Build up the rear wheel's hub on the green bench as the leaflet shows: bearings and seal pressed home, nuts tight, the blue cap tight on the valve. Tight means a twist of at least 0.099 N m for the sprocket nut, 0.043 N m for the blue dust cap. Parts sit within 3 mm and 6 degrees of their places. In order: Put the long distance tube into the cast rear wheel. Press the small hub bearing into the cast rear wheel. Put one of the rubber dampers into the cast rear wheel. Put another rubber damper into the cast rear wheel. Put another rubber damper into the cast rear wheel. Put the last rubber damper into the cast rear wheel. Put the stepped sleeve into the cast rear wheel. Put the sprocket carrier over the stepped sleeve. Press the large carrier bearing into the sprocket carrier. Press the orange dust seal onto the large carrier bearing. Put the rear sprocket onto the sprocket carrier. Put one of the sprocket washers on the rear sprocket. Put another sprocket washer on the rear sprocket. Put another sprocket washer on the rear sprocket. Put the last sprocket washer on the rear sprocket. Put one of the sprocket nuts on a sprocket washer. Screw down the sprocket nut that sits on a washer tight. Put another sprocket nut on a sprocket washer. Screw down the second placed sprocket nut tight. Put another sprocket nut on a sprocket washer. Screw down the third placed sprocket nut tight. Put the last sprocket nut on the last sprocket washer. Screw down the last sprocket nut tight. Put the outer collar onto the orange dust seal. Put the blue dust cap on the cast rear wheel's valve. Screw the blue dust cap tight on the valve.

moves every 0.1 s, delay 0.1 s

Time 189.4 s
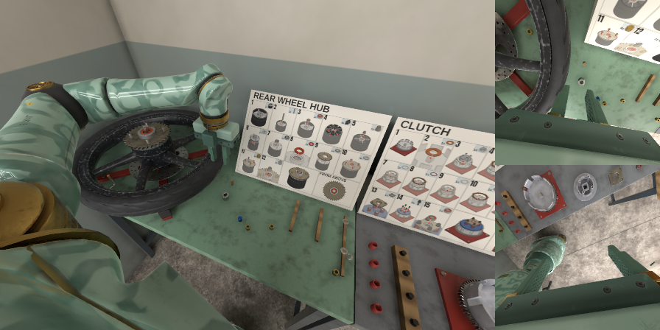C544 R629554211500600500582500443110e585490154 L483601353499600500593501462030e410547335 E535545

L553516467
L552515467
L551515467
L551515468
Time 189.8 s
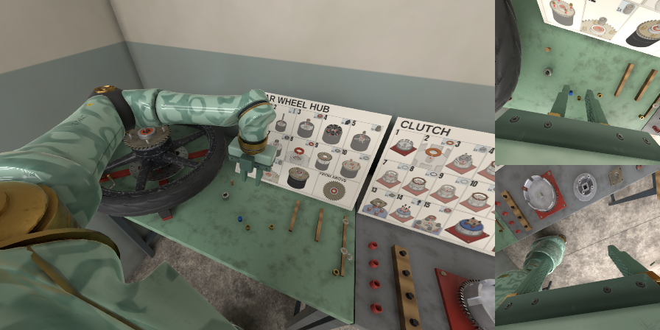C544 R629554211500600500582500443110e585490154 L506608338499600500593501462030e431552342 E535545

L551515467
L551515467
L552516467
L552515468
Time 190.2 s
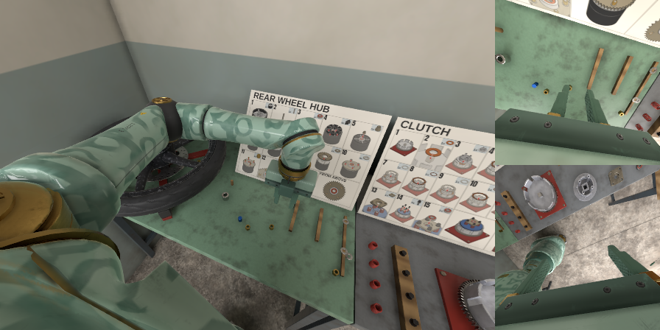C544 R629554211500600500582500443110e585490154 L528614324499600500593501462030e455559343 E535545

L552515468
L550515468
L549515470
L545514473501500499500
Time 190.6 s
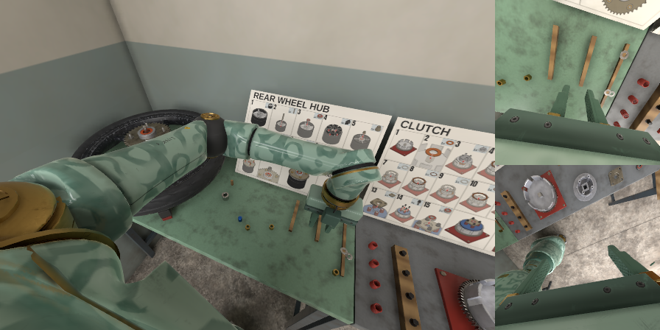C544 R629554211500600500582500443110e585490154 L550621310499600500593501462030e479564336 E535545

L535513477
L526512483
L516511490
L508509496
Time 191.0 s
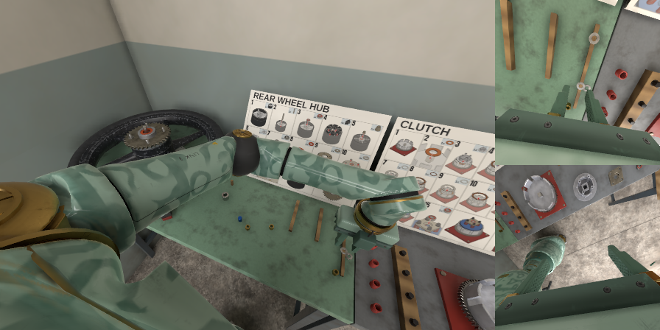C544 R629554211500600500582500443110e585490154 L564627301499600500593501462030e495567325 E535545

L503505499
hold
hold
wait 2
L499506500
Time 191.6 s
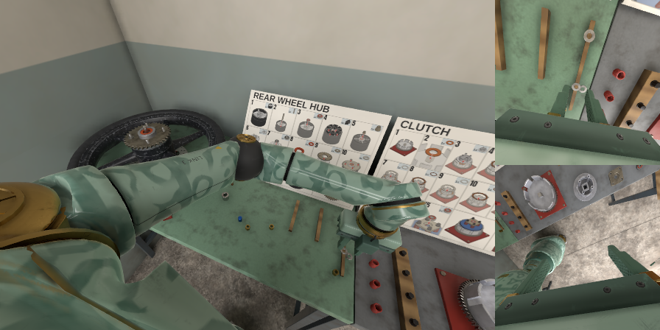C544 R629554211500600500582500443110e585490154 L566628300500600500593500462030e497568323 E535545

L498512500
L498513500
L498511500500500500495
L499506500
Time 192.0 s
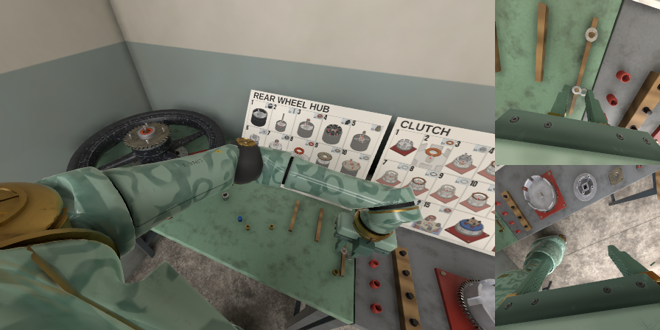C544 R629554211500600500582500443110e585490154 L565633300500600500593500462030e497571322 E535545

L500502500
hold
L500500499500500500484
hold
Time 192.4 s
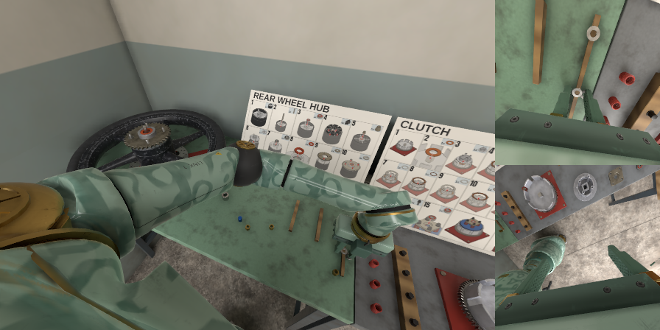C544 R629554211500600500582500443110e585490154 L565634301500600500593500462025e496572322 E535545

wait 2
L499499500
L499493500
L498486501
L491482506
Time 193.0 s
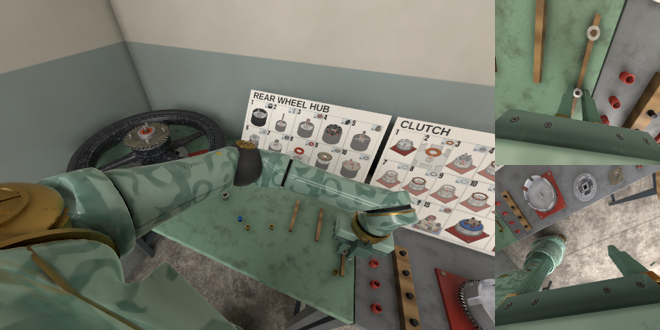C544 R629554211500600500582500443110e585490154 L565633300500600500593500463017e496571322 E535545

L480481512
L467482520e468494524
L456484527
L450485531
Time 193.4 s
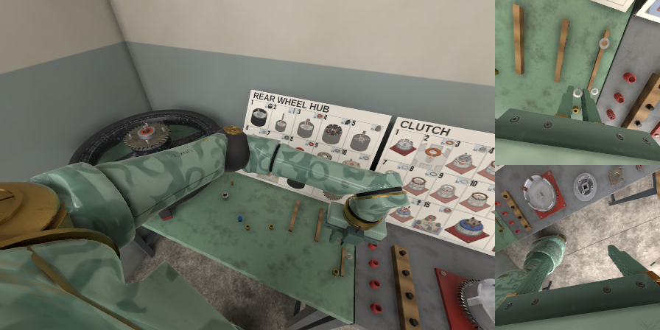C544 R629555211500600500582500443110e585490154 L557625306501600501593500462017e488567330 E535545

L449484531
L449483531
L449483532
L448484533499500501500
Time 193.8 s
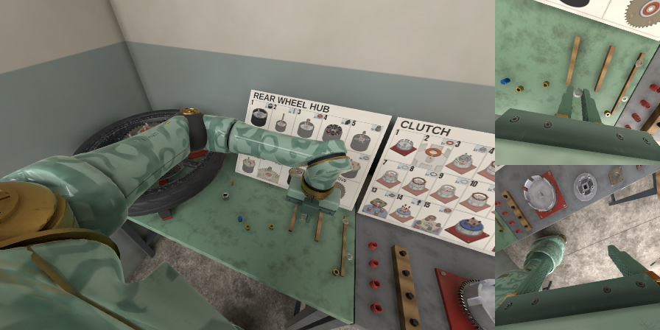C544 R629555211500600500582500443110e585490154 L535619319501600501593500462017e465563341 E535545

L448484532
L448484532
L448483532
L448483532
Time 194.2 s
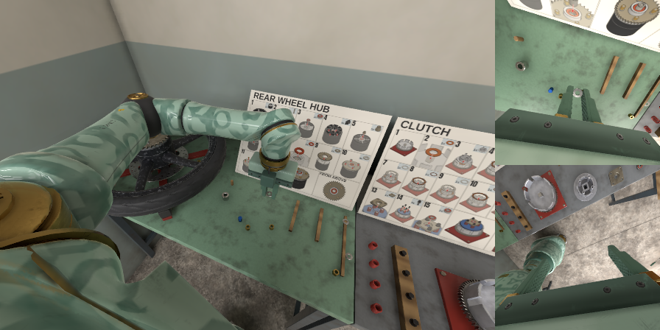C544 R629555211500600500582500443110e585490154 L513612334501600500593500462017e440556343 E535545

L448483532
L448484533
L448484533
L448484532
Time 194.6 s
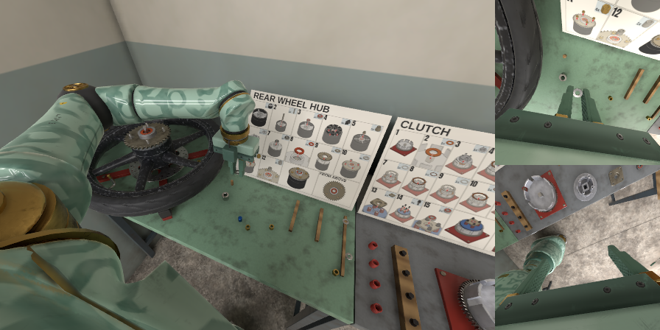C544 R629555211500600500582500443110e585490154 L490604348500600500593500462017e418549338 E535545

L448483533
L448483533
L448484533
L448484532
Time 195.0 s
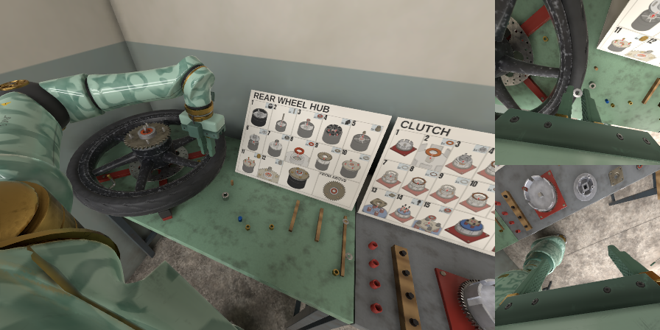C544 R629555211500600500582500443110e586490154 L468597362500600500593499462017e403545330 E535545

L448484532
L447485533
L447487533
L447491533501500501500
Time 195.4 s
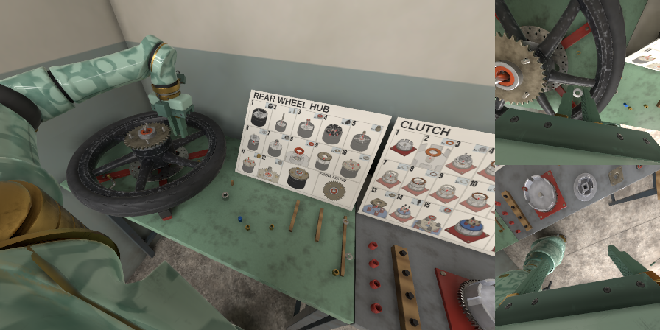C544 R629555211500600500582500443110e585490154 L445590377501600499593499462017e396543324 E535545

L447494533
L449499531
L453504528
L463509523
